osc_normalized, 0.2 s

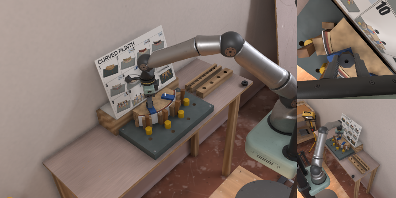R 549 369 980, 0 0 -100, 79 -62 0, 32. Base. Camera -337 1166 1958, 58 -52 -63, -71 -70 -7

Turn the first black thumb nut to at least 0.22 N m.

[0.002, 0.000, -0.001, 0.010, 0.008, -0.024, 0.59, 0.000, 0.000, 0.000]
